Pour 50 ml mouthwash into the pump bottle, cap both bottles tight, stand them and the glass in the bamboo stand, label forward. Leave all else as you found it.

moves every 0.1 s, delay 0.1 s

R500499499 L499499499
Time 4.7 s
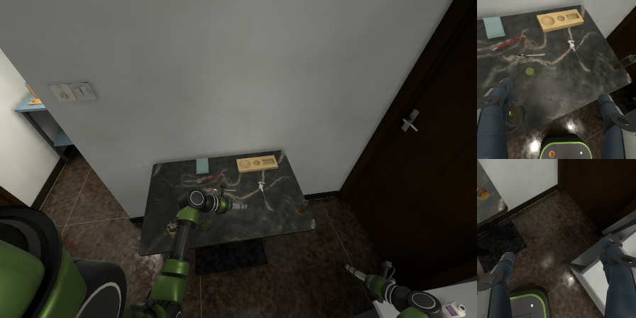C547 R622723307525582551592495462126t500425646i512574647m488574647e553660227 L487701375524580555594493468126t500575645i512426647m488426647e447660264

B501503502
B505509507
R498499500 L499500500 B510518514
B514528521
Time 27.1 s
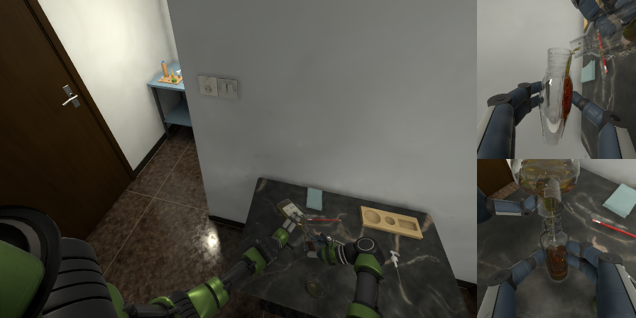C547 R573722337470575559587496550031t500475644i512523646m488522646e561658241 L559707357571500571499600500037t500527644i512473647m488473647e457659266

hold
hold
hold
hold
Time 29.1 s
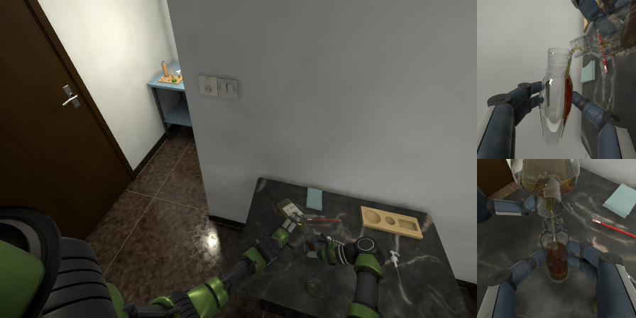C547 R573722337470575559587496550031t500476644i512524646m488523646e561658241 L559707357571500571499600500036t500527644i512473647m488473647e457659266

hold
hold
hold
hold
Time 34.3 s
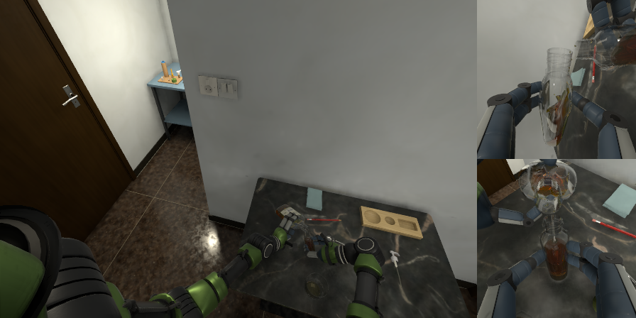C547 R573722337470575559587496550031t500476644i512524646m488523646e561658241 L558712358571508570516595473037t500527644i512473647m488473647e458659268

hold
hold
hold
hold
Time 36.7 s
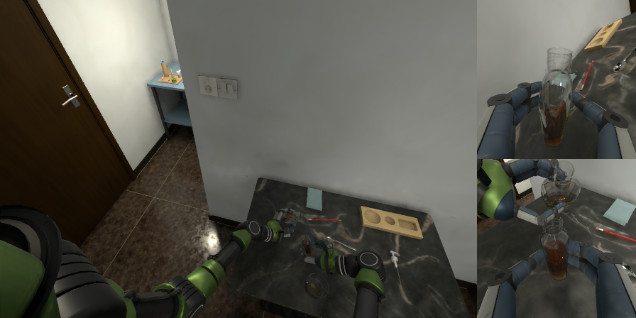C547 R568717332466564569588496547031t500476644i512524646m488523646e556660232 L555713363575518564540564435036t500527644i512473647m488473647e459657274

R474479476520504511500 L482496500480491482500
R481484483515503508500 L472496492486484483500
R489491490509502505500 L464496486490477485500
L460494482492474486500
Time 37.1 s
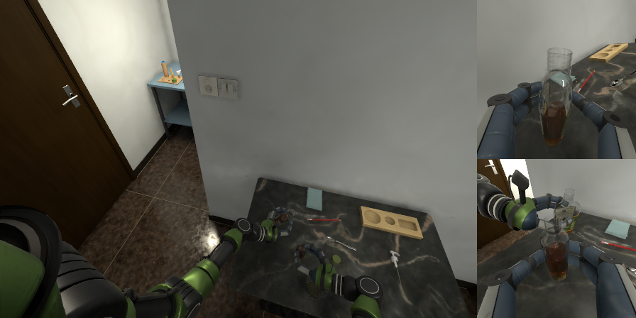C547 R558709324463538585591497541031t500476644i512524646m488523646e547660219 L548712363571519567560533427036t500527644i512473647m488473647e457658274

L458493481492472486500
L456492481492472487500
L456491481491473488500
L457491482491474489500
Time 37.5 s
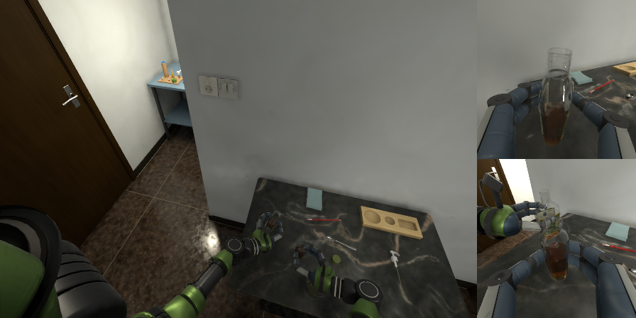C547 R558709324463536586591498541031t500476644i512524646m488523646e546660218 L533710358549518586585515449036t500527644i512473647m488473647e447660258

L465492485492479492500
L474494489494485494500
L485496494497491497500
hold
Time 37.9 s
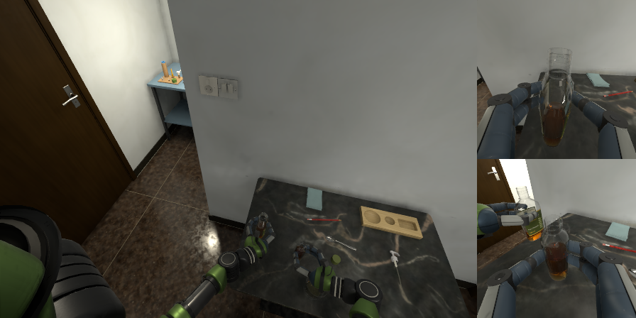C547 R558709324463536586591498541031t500476644i512524646m488523646e546660218 L521708354529523593595502469036t500527644i512473647m488473647e438659248

hold
L500499499500500500500
hold
hold
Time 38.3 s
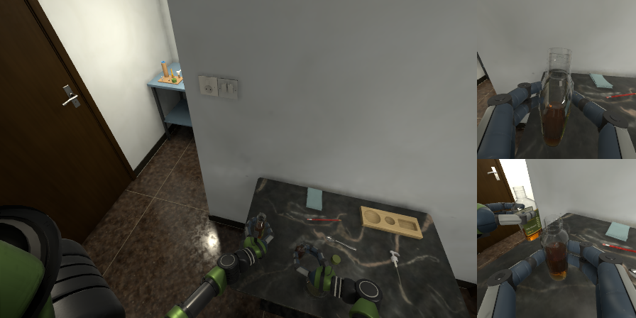C547 R558709324463536586591498541031t500476644i512524646m488523646e546660218 L520708353527523593596502472036t500527644i512473647m488473647e437659246

hold
hold
hold
R500499498
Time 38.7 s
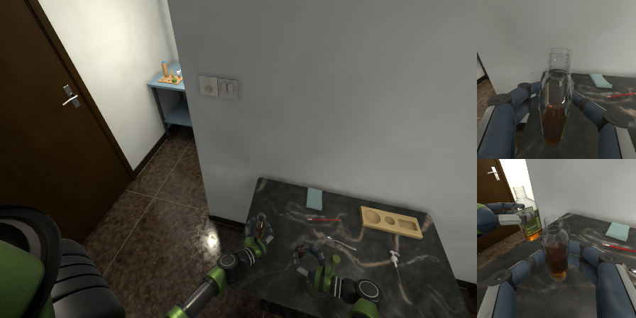C547 R558709324463536586591498541031t500476644i512524646m488523646e546660218 L520708353527523593596502472036t500527644i512473647m488473647e437659247

L500498499
hold
hold
hold
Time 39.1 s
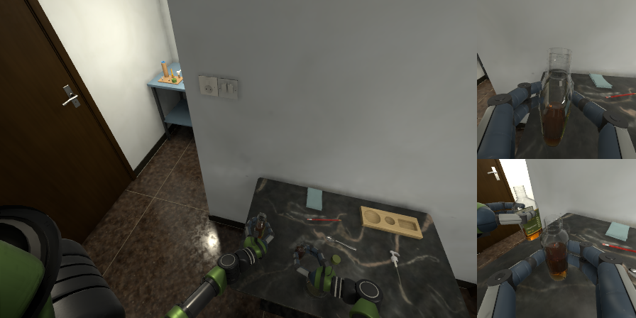C547 R558709324463536586591498541031t500476644i512524646m488523646e546660218 L520707353527523593596502472036t500527644i512473647m488473647e437659246

hold
B500496500
B500488500
B500480500
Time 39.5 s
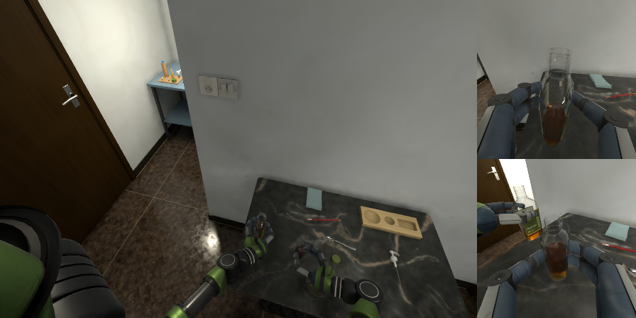C547 R558709324463536586591497541031t500476644i512524646m488523646e546659218 L521707353527523593596501472036t500527644i512473647m488473647e437659246

R503500498 B500472500
L504499498 B500464500
B500456500
B499450500
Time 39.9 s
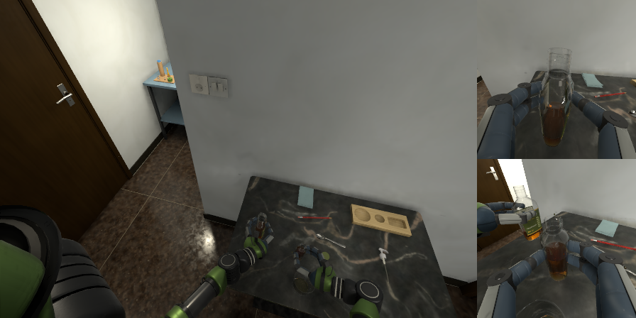C547 R558709324463536586591497541031t500476644i512524646m488523646e547659218 L521707353527523593596501471036t500527644i512473647m488473647e438659246

B499445501
B500441501
B500437500
B500434500
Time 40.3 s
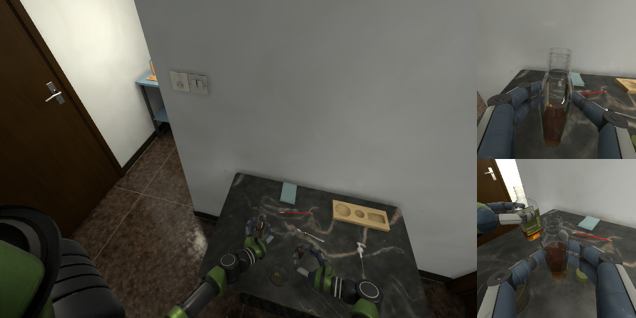C547 R558709324463536586591497541031t500476644i512524646m488523646e543660219 L521707353527523593596502471036t500527644i512473647m488473647e434659248

B500432500
B499431500
B499432500
B500434501
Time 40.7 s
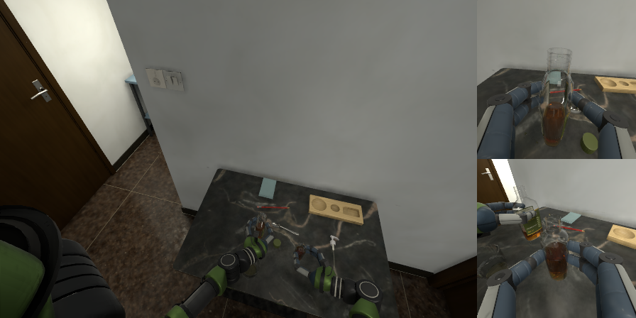C547 R558709324463536586591498541031t500476644i512524646m488523646e546659218 L521707353527523593596502472036t500527644i512473647m488473647e437659246

B500437501
B499440500
B499445500
B500450500
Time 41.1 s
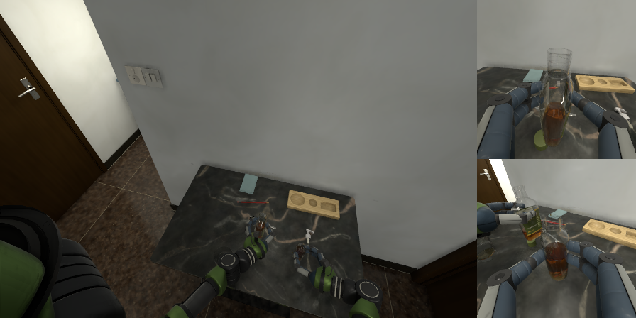C547 R557709324463536586591498541031t500476644i512524646m488523646e542659219 L520707353527523593596502472036t500527644i512473647m488473647e433659247

B500456500
B500463500
B500471500
B500479500
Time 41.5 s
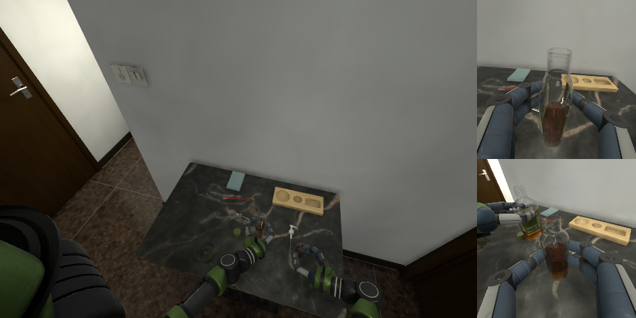C547 R557709324463536586591498541031t500476644i512524646m488523646e545660218 L520707354527523593596502472036t500527644i512473647m488473647e436659247

B500487500
hold
hold
R498500500 L498500500 B500500500
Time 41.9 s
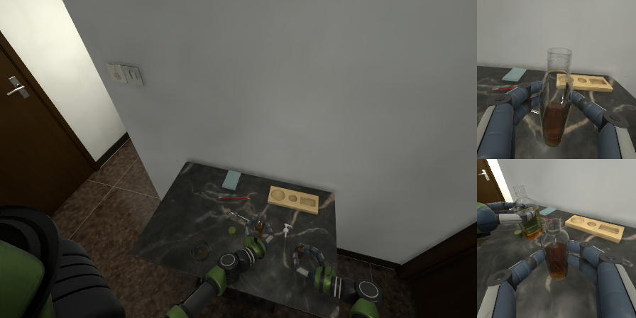C547 R557709324463536586591498541031t500476644i512524646m488523646e545660218 L520707354527523593596502472036t500527644i512473647m488473647e436659247

R499508500 L499505500
R500518499 L501512499
R500534500 L501522499500500499500
R499546500 L500530500
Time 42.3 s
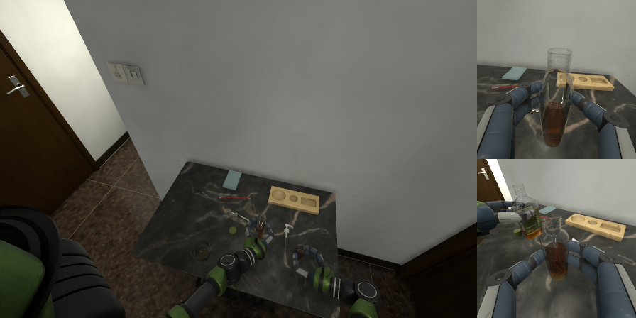C547 R558713324463536586591498541031t500476644i512524646m488523646e547660219 L521710354527523593596502471036t500527644i512473647m488473647e438659247

R498546500 L499529501
R498538500 L499524500
R499524499 L499515499
R499513498 L499508498
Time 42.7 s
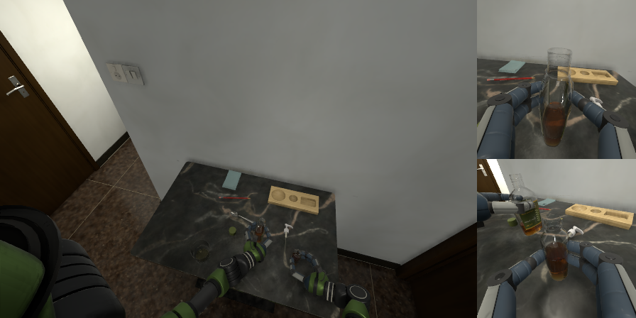C547 R557726324463535586591498541031t500476644i512524646m488523646e551660225 L521719354528523593596501472036t500527644i512473647m488473647e441660251

R500505499
L499501499
hold
hold
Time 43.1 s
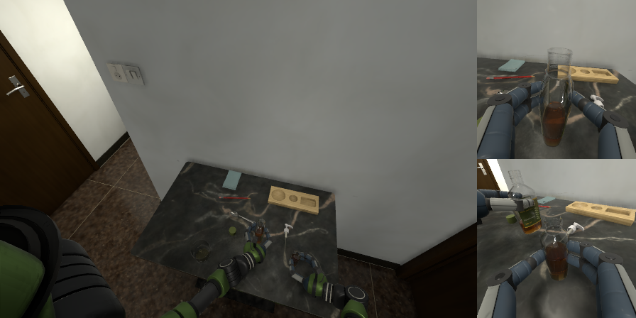C547 R557730325463536586591498541031t500476644i512524646m488523646e552660227 L521721354528523593596501471036t500527644i512473647m488473647e442660252

R499501499500501500500t500525490i500479493m500480493
Rt500509497i500493498m500493498
Rt500499500i500501500m500501500
Rt500498500i500502500m500502500
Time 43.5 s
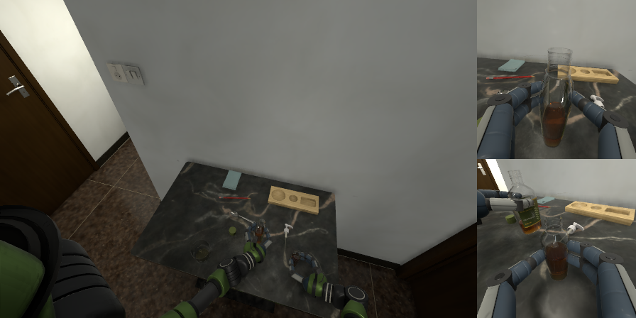C547 R557730324463535586592498540032t500475644i512524647m488523646e552660227 L521721354528523593596501471036t500527644i512473647m488473647e442660252

R499500499t500497500i500502500m500503500
Rt500496500i500503500m500503500
Rt500487501i500513500m500513500
R500499498t500487501i500514500m500514500 L499501498
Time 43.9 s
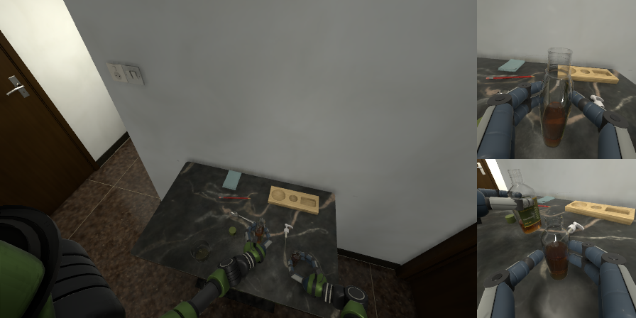C547 R557730324463536586592498540040t500471645i512528647m488527647e552660226 L521721354528523593596501471036t500527644i512473647m488473647e442660252

R502497493i500510500
R505492487499500500500
R509481478497502499500
R510468474493504498500
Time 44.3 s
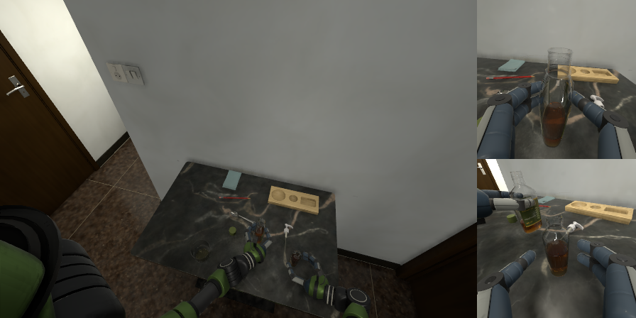C547 R558729322463536586592498540063t500459645i512540647m488540647e551660225 L521721354528523593596501471036t500527644i512473647m488473647e442660252

R503451484486510498500
R492438501479515498500
R478433520475518500500
R467436531475518502500
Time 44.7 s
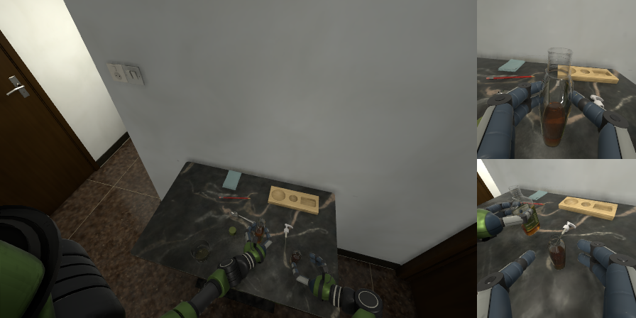C547 R559712318475553581596502528064t500459645i512540647m488540646e542659213 L521721354528523593596501471036t500527644i512473647m488473647e442660253

R457446539476517504500
R449458542478515505500
R441469543479514506500
R435478543480514505500
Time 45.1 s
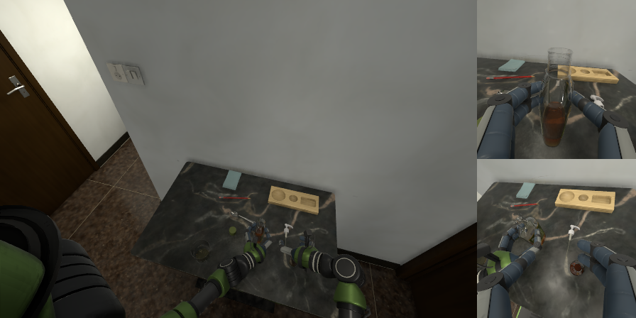C547 R547697329487573568599510509064t500459645i512540647m488540646e547659211 L521721354528523593596501471036t500527644i512473647m488473647e442660253

R431486542481514504500 L499501499
R430493541482514503500
R429501540482515503500
R430508538482516502500
